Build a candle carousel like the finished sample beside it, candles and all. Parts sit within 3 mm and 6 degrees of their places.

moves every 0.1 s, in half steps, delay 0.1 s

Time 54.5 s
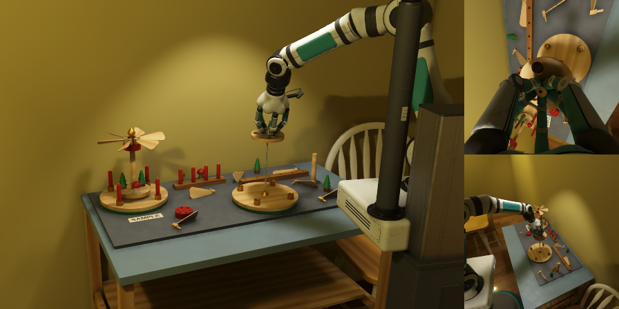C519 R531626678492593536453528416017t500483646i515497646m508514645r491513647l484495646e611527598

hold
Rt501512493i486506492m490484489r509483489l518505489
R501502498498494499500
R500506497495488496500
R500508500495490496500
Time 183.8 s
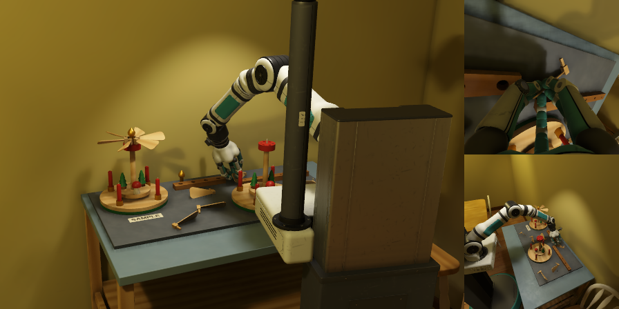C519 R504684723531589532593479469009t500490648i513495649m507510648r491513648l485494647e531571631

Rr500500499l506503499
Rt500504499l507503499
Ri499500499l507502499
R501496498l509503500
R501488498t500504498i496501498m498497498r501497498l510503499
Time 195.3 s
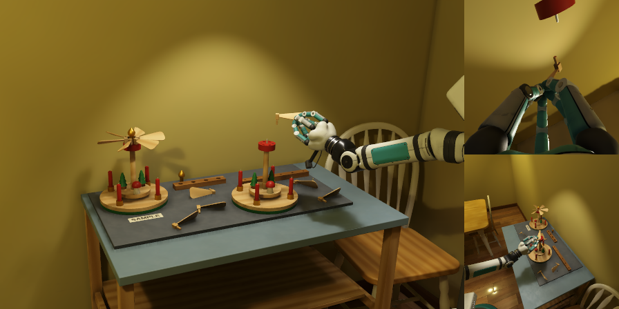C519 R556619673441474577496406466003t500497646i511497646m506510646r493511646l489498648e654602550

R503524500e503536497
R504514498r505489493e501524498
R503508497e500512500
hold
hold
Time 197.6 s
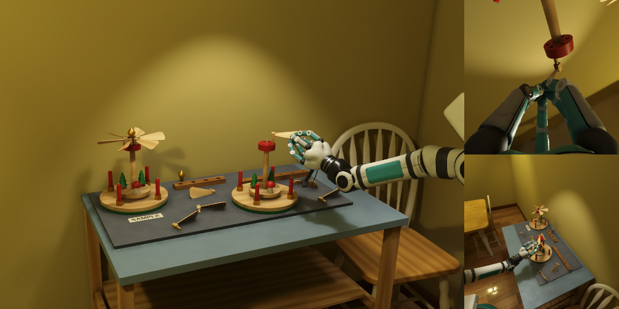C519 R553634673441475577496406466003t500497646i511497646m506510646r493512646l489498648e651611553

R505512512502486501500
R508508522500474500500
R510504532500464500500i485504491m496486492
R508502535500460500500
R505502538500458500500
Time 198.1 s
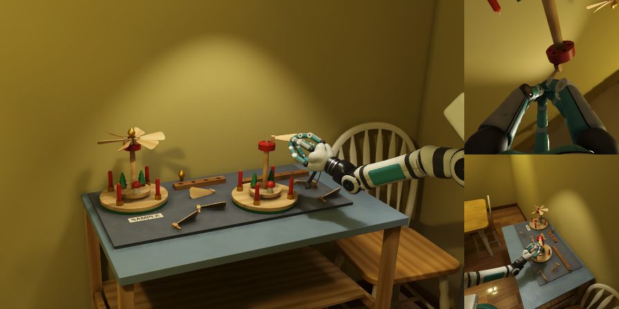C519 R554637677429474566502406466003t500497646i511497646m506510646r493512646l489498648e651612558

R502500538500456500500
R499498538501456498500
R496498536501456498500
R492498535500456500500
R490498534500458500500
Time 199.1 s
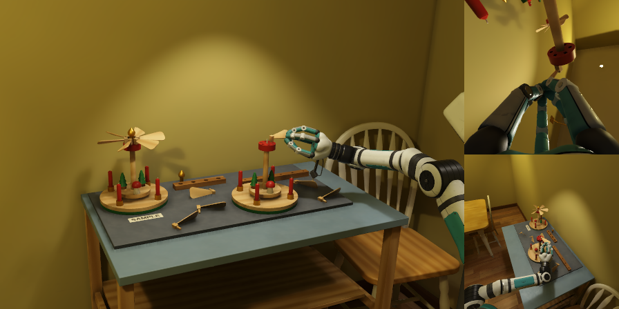C519 R550638692403475508522406474003t500496646i511497646m506510646r493511646l489498648e646635593

hold
Ri485505490
Ri485504491
hold
Ri485505490
Rt500508495i489503493m496490494r504492496l514504492
R501498498t500503498i496501498m499496498r501497498l505501497
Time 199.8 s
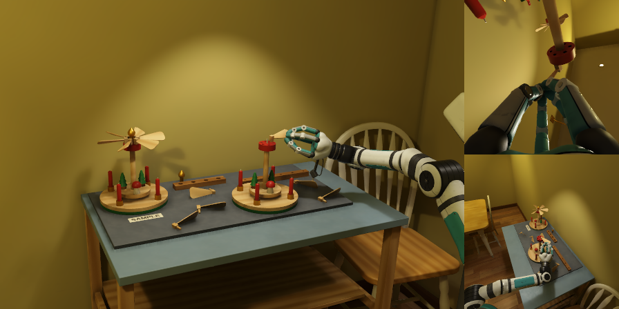C519 R551638692403475508522406475003t500496646i511497646m507510646r493511646l489498648e646635593

R501500498t500499500i501500500m501500500r500501500l499500500
R503502497m501501500
R503502497t500499500r499501500
R504500498i500500499m501501499l500500499
Rt500497499i502499499m502502499r498502499l498499499
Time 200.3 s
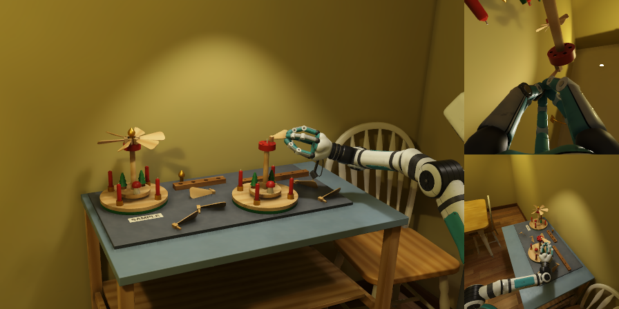C519 R551638692404475508522406474007t500494647i514496647m507511647r493513646l487497649e646635593

Rt500492500i505498500m505506500r495505500l496498499
Rt500492498i508497500m506508500r492509500l494497498
Rt500485501i511496501m507509501r492510501l492497499
R504498498t500485501i512496500m507509501r492510501l490496500
R508500496t500484501i512496500m507510501r492510501l489496500
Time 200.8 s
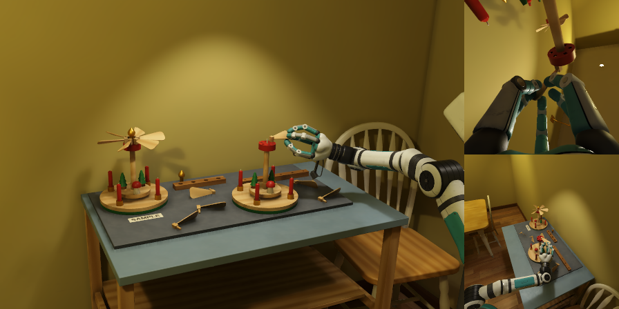C519 R551639692404475508522406474025t500485645i521493646m513518646r486520646l481494646e646635593

R515502497t500487500i512496500m507510500r492510500l489496500
R527506499499504502500t500491500
R537512499495510503500i504499500m503504500r497503500l495498500
R538518498485526508500m501501500r499500500
R533524498477544512500t500499500i499500500m499499500r501499500
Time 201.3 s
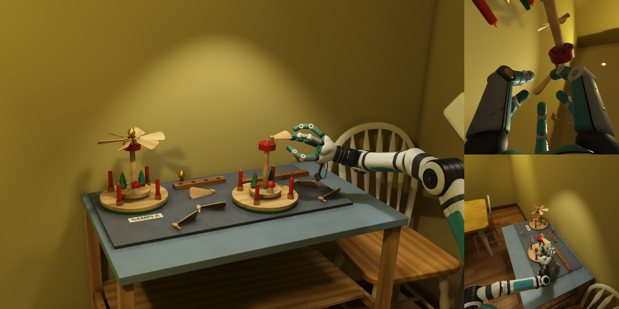C519 R556641692404474512523406475057t500466647i535489647m521530646r477532646l468490647e648632591

R532532496470556511500i498501500m499498500r502498500
R541536495464564509500r502498500
R546540494456564503500r502497500
R546540494454558496500i499500500
R540542492449550489500
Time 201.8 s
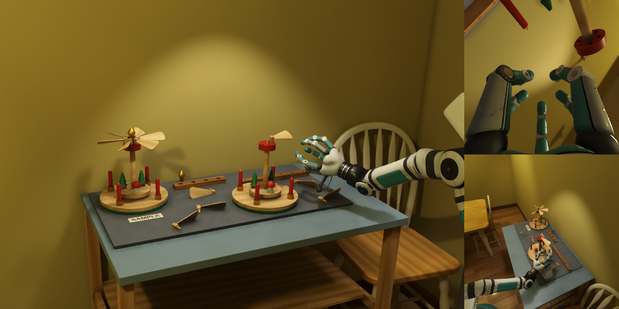C519 R567650693426478563522403492055t500465647i534489647m521528646r478530646l467489647e651617571

R533544488442540486500
R522538482437528482500
R517530480437516479500
R524522484438510477500
R543518492439512476500
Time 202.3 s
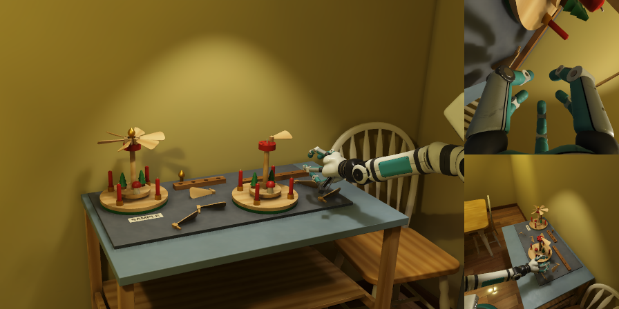C519 R575663690451527583512408537054t500465647i533489646m521528646r479528646l467489647e655611556

R561518496437512476500
R572520495434508479500
R569526489432500491500
R561530489432492504500
R545524490444488514500
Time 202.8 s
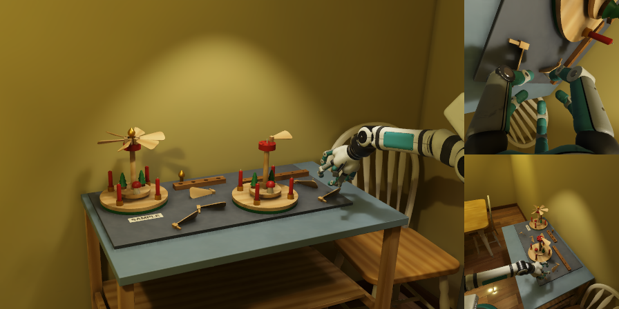C519 R590670687464576554502443582054t500465647i533489646m521528646r479528646l467489647e655613561

R526514493462488518500
R514506496479490513500
R507502498
hold
hold
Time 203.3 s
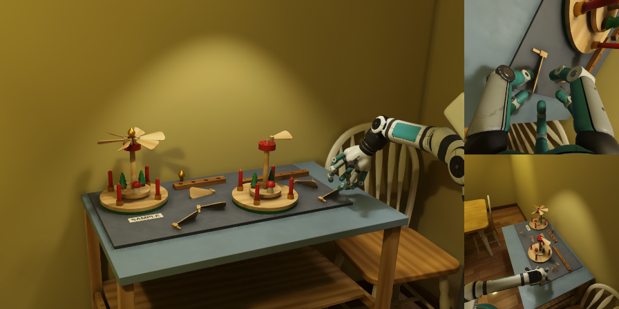C519 R596674685452584524498471596054t500465647i533489646m521528646r479528646l467489647e656617572

hold
R497510500t500502500i498501500m499499500r501499500l502501500
R492522504t500505500i496502500m497496500r503497500l505502500
R485534506t500505500i495502500
R481540507t500505500i495501500m497496500r503497500l505502500
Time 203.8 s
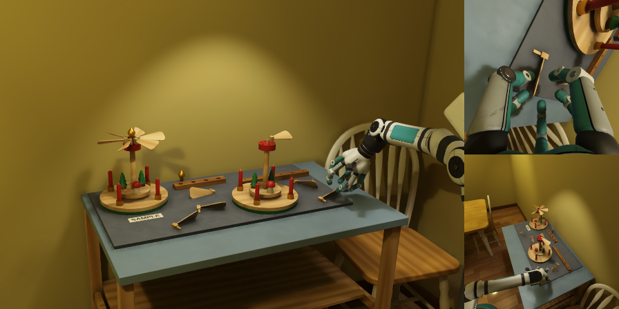C519 R595678686452584525498471596049t500468647i531490647m519526646r481527646l470490647e656618573

R485532506t500505500i495501500m497496500r502496500l505501500
R490518502t500505500i495501500m497496500r502496500l505501500
R497506500t500505500i495502500m497496500r502496500l505501500
R500500500t500505500i495502500m497496500r503497500l505502500
Rt500505500i495502500m497496500r503497500l505502500
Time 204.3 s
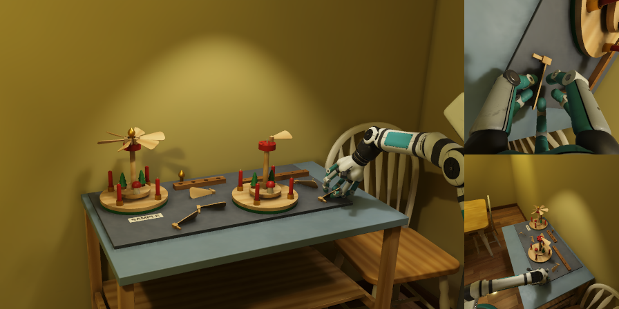C519 R591684687452584524498471596035t500476647i524492647m515521647r484522646l477492647e654619575

Rt500505500i495502500m497496500r503497500l505502500
Rt500505500i495502500m497496500r503496500l505502500
Rt500505500i495502500m497496500r502496500l505502500
Rt500505500i495502500m497496500r503496500l505502500
Rt500505500i494501500m497496500r503496500l506502500
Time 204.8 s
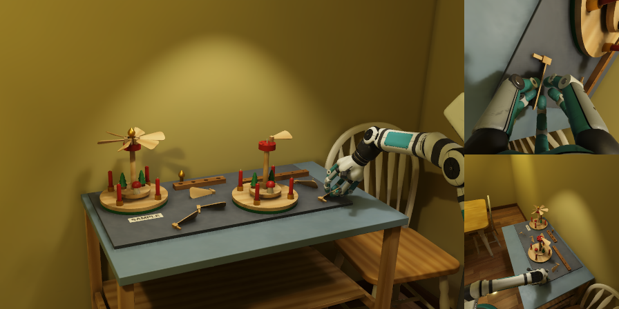C519 R591684687452584525498471596022t500483647i517495647m511515647r488517647l483495647e654619575

Rt500505500i494501500m497496500r503496500l506502500
Rt500505500i494502500m497496500r503496500l506502500
Rt500500499i493502499m497495500r503495500l501500499
Rt500499499i492502498m496495499r503495499
Ri490502500m496495499r503494499
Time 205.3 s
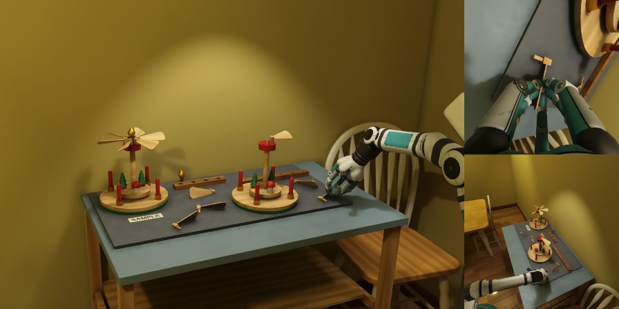C519 R591684687452584525498471596012t500487647i512497648m507510647r492513647l488496648e654619575

Rm496494501r503494499l501501499
Rm496493501
R501496498r504494499
R501488498r506492500
R501478498t500502499i493502497r506492500l502502498
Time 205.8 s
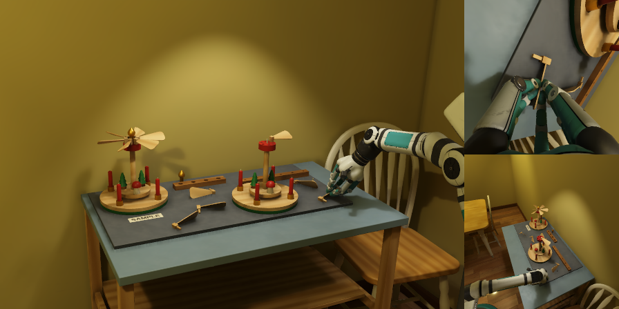C519 R591684687452584525498471596009t500485647i509497651m505508651r492510649l487494648e654619575

R501464498t500506497i487505493m493489493r506492493l508504495
R504456498t500510495i480507489m489484489r510488487l514507492
R504462498t500513493i477508486m487481486r512486485l516508490
R503472500r512486487
Ri477508487m488482488
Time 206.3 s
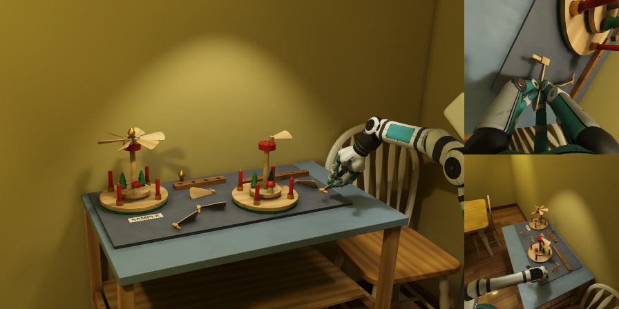C519 R591675687452584525498471596004t500487646i508497651m504506650r493508648l489495646e654619575

R501494498
hold
hold
hold
R494490495510502503500
R484478492521504507500
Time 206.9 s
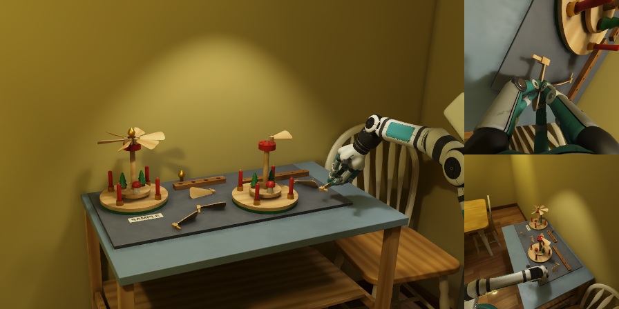C519 R591674687452584525498471596004t500487646i508497651m503506650r493508648l489495646e654619575

R467460486535508511500
R456452484550510515500
R447446479558512517500
R444444480561512517500
R444440480561512517500
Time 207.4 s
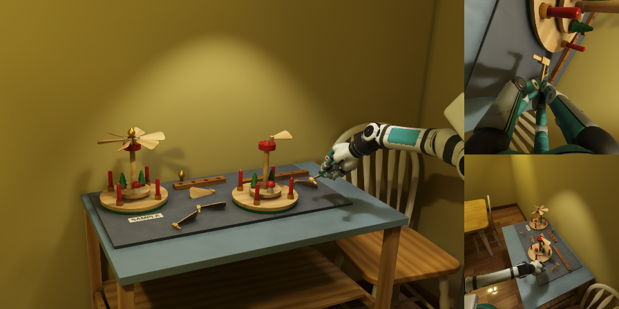C519 R581664685447564556510440579004t500487646i508497651m503506650r493508648l489495646e657611558

R450438479561514517500
R455432476561516517500
R457426470560516519500
R458422466562516520500
R463426464562518520500
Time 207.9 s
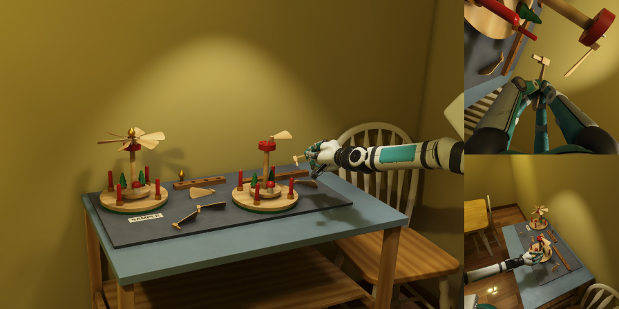C519 R567645680451515586529410533004t500487646i508497651m503506650r493508648l489495646e657609547

R460434464562520520500
R454446467560522519500
R445468475554522516500
R440490481547520513500
R451506488534516510500
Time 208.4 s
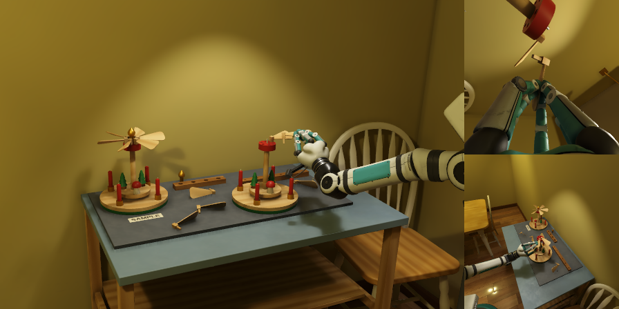C519 R555629671469461587544413477004t500487646i508497651m503506650r493508648l489495646e644613554

R467510493522512505500
R486506499
hold
R503496500502500501500
hold
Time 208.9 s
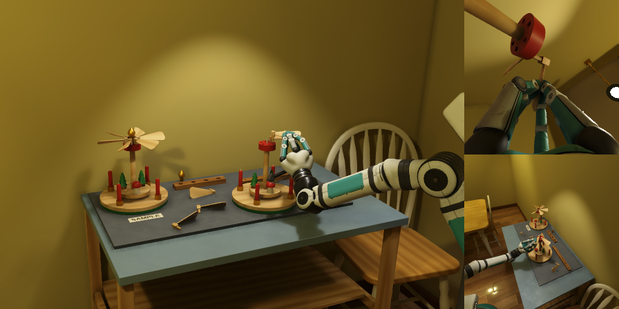C519 R547630669478445581544421458004t500487646i508497651m503506650r493508648l489495646e633620561

Rl514508492
hold
hold
hold
hold
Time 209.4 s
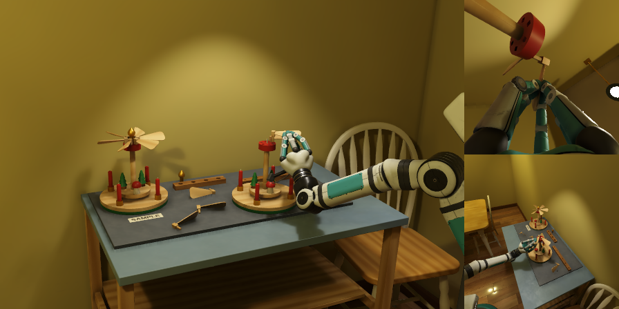C519 R547630669479445581544421458005t500487646i508497651m503507650r493508648l489495647e632620561

R501496498
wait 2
R503498500
hold
Rr512484487
R503500500
R504504501502500501500
R504510501
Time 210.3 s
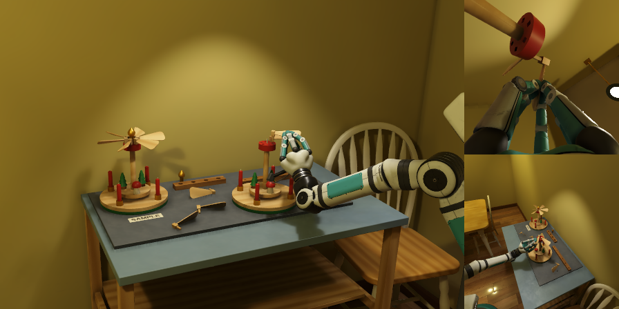C519 R547630670479445581544421458004t500487646i508497651m503507650r493508648l489495647e632620561

R504514501
R506516502500496500500
R506516505499490502500
R510510513502478501500t500510494r512485488l513508491
R515504523502466501500
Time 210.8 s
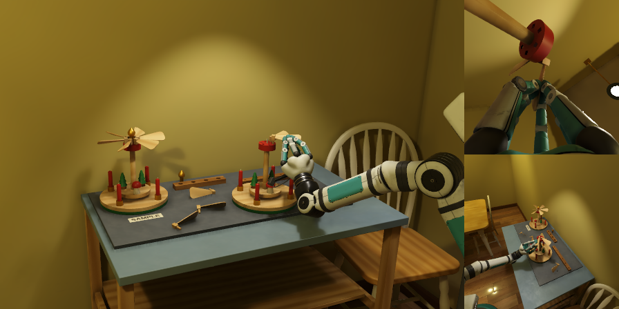C519 R548635671476445580546421459004t500487646i508497651m503507650r493508648l489495647e632621563

R515502528500456500500
R511500530500454500500
R509500530500454500500
R507498532500454500500
R506498531501454498500
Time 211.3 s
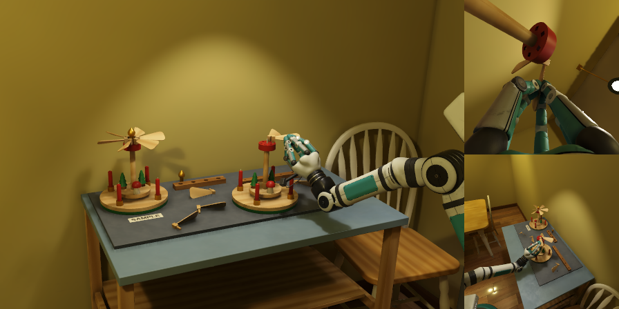C519 R550636678449444565559422479004t500487646i508497651m503507650r493508648l489495646e638620569

R503496531501454498500
R497496532500452500500
R496496530500452500500
R493498530500454500500
R493498528500456500500
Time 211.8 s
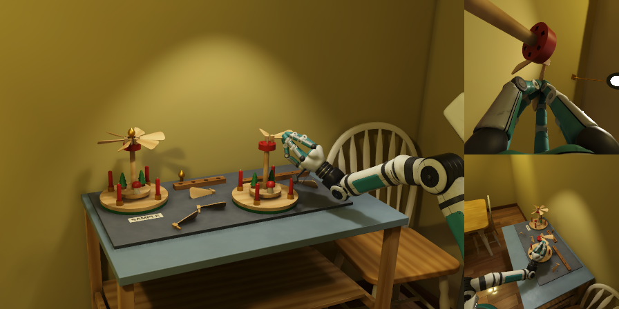C519 R549636686426445537562421506004t500487646i508497651m503507650r493508648l489495646e641627582

R493498521500464500500
R494498513502476501500
R498496506502488501500
hold
R504496498
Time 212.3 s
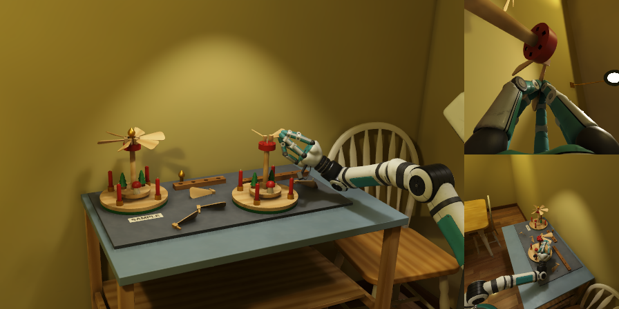C519 R546636691418445515557421523004t500487646i508497651m503507650r493508648l489495646e639639594

hold
hold
Rt500505497i488504494m494490494r506492494l507504496
R503500500t500500501i499500500m500499500r501500500l501500500
R503502500t500499500i501500500m501501499r500501500l499500500
R501502498i502499499m502503499
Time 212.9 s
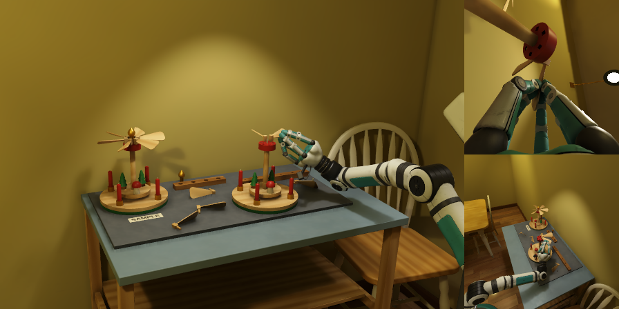C519 R546636691418444515558422523008t500486647i510497652m505508651r493509649l488494647e639639594

R503502497t500500499i501499497m502503499r499500499l499501499
Rt500499499i503499498m500500497r499500499l499501499
Rt500496499i506498498m502502497r497503499l495500499
Rt500491500i512495499m506507499r494509499l491499500
Rt500488500i518493498m509511500r493511499l486498500
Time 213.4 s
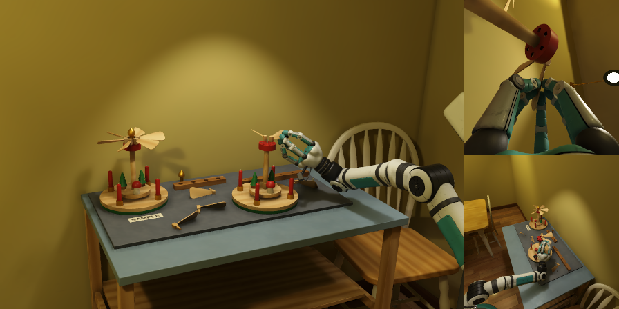C519 R546637691418444515558421523014t500483646i513496649m507511648r491511648l485493646e639639594

R504498498t500488500i514495497m509511499r493511499l487497500
R505500497t500489500i511497498m508510498r494509500l489497500
R508502496t500490500i508498499m507509498r494509500l490497500
R518506491
R531508481497500500500t500497500l497499500
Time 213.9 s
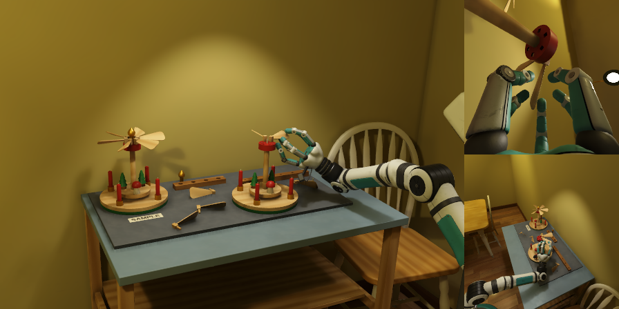C519 R547638690418444515558421523048t500465646i530490646m518525646r482525647l468490646e639639594

R540500458492500501500t500501500
R544490435486502499500
R531484419477508494500
R515488413471512489500
R491498423464518481500
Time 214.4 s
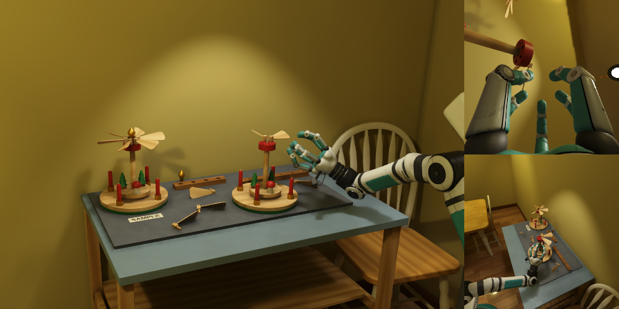C519 R556638676418450527557424532053t500465646i533490646m520528646r480528647l467489646e646624580

R472512440459526471500
R456522456456526466500
R450528466455526463500
R447526477455524463500
R443522478455522463500
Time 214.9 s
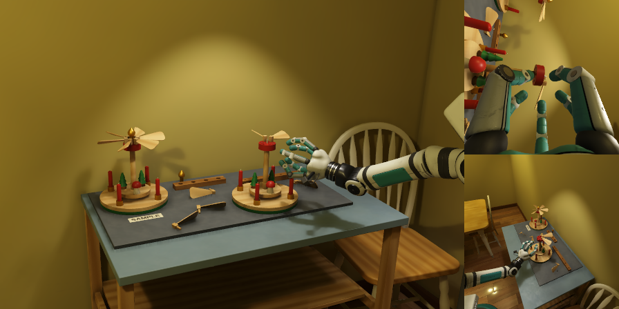C519 R546644663419490558545426550053t500465646i533490646m520528646r480528647l467489646e653611554

R438514480457520464500
R432510482458518466500
R422508487459518471500
R414508494461522475500
R413518498463522479500
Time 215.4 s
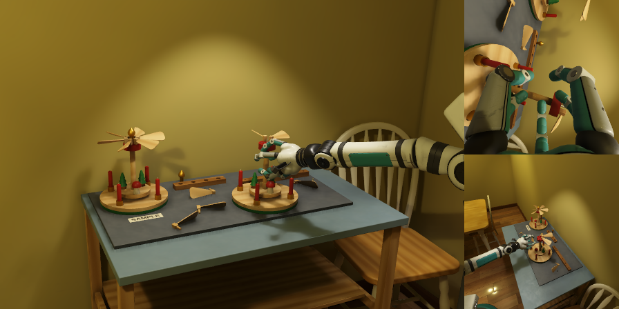C519 R526649660434537566535438570053t500465646i533490646m520528646r480528647l467489646e647612552

R413534498464520483500
R414550488466514488500
R418564474466510490500
R433570468471504491500
R455570470478502492500
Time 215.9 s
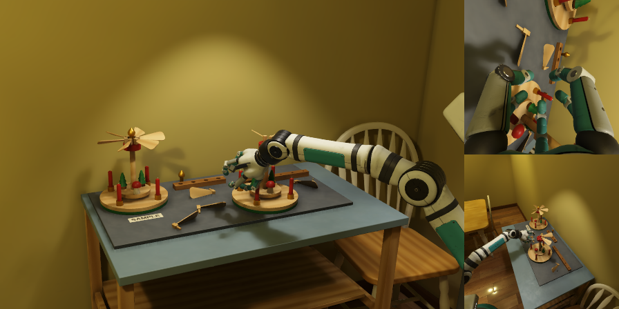C519 R503663656450565557539458582053t500465646i533490646m520528646r480528647l467489646e622627564

R475556480487500497500
R490538490
R501520496
R504506498500500500500
hold
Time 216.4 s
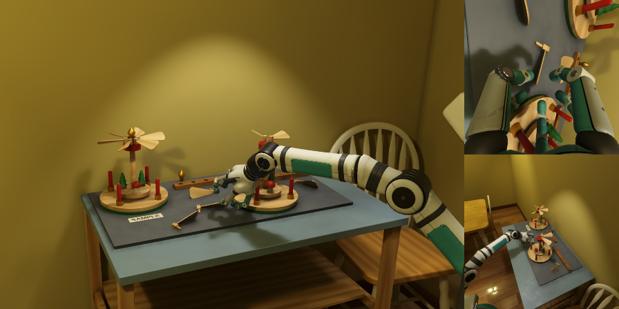C519 R498675652452571551538464585053t500465646i533490646m520528646r480528647l467489646e615633566

hold
hold
hold
R496506505t500503500i497501500m499498500r502497500l502501500
R488516511t500504500i496501500m498496500r503496500l504501500
R482526519498500499500t500504500r503496500
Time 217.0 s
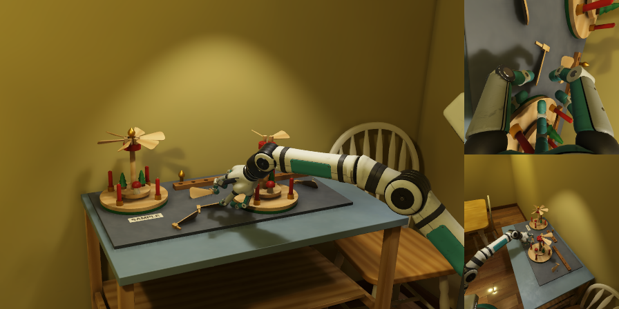C519 R497677653452571551538464585051t500467646i532490646m520527646r481527647l467490646e614634566

R479530522t500504500i496501500m497496500r503496500l504501500
R483526517t500504500i496501500m497497500r503496500l503501500
R491516511t500504500i496501500m497497500r503496500l503501500
Rt500504500i496501500m497496500r503496500l504501500
Rt500504500i496501500r503496500
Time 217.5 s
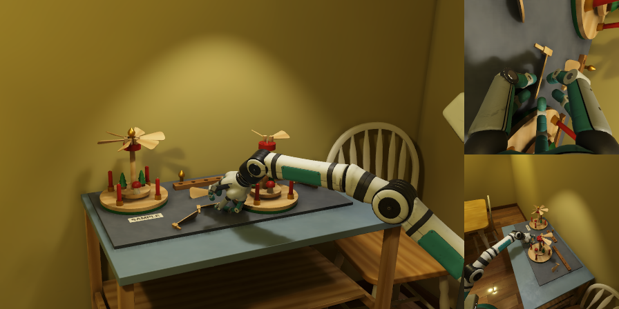C519 R493683658453572551538464586038t500473646i526492646m516522646r485521647l472491646e609643571

R501498498t500504500i496501500m497496500r503496500l504501500
Rt500504500i496501500m497496500r503495500l504501500
Rt500504500i496502500m497496500r503495499
Rt500504500i496502500m497496500r503495499l504501500
Rt500504500i496502500m497496500r503496500l504502500
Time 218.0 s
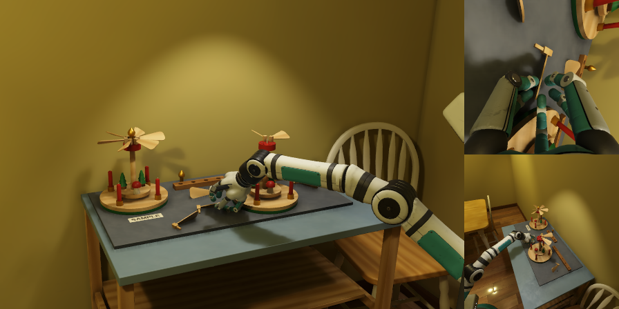C519 R493684658453572551538464586024t500479646i521493646m512517647r489515647l477492646e608643571

Rt500504500i495501500m497496500r503497500
Rt500504500i495501500m497496500r503497500l504502500
Rt500504500i495501500m497496500r503496500l504501500
Rt500504500i495502500m497495500r503496500l504501500
Rt500504500i495502500m497495500r503496500l504501500
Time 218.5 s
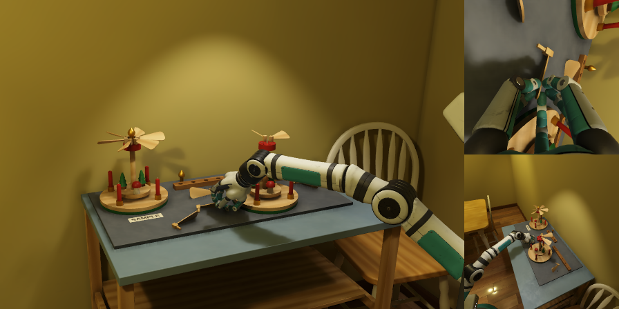C519 R493683658453572551538464586012t500485646i515495647m508511647r493510647l483494646e608643571

Rt500499500i499500499m496495499r503495499l504501500
Rm495494500r504494501l505502500
Rm495493501r505494501l500501500
R503496500t500507498i492503497m495494495r505494495l505503497
R503488500t500511496i486505494m491490489r508490489l511504493
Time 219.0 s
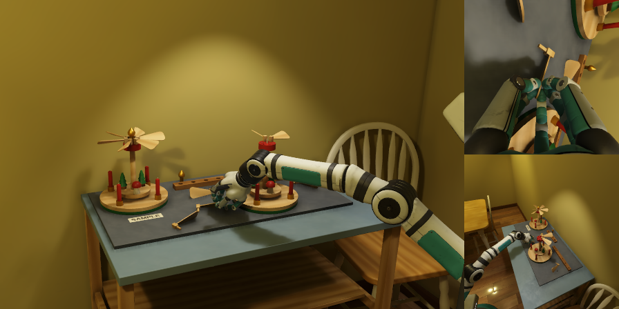C519 R493683658453572551538464586008t500484647i514495646m507507651r494507651l485494648e608643571

R501478498t500513494i483506491m488487485r510487485l515506490
R503462497r510487488
R503454497m490487489
R503458500l512506493
R503472500l511506493
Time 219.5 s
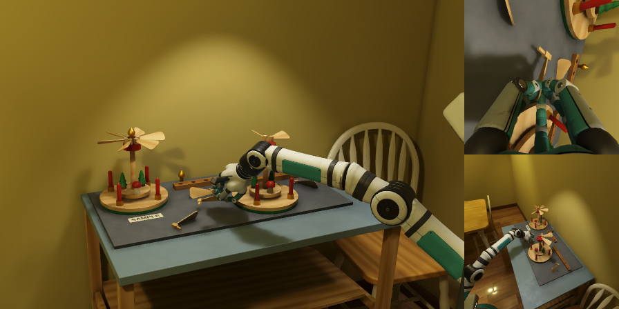C519 R493676658453572551538464586003t500488646i511497646m505507647r494507647l488495645e608644571

hold
hold
hold
R503496497
hold
Ri484504490r511486489l510507494
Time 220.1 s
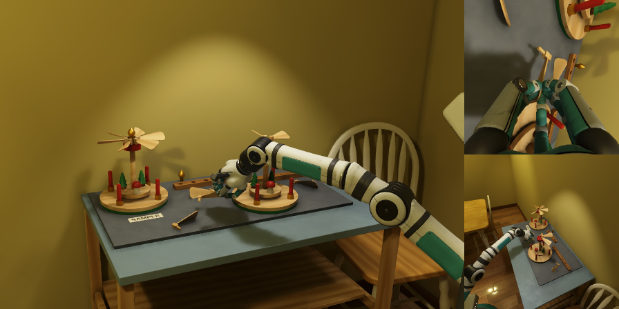C519 R493673658453572551538464586003t500489646i511497646m505507647r494507647l488495645e607645572

hold
hold
R511486499504494501500
R521472497509488502500
R532454493515482507500
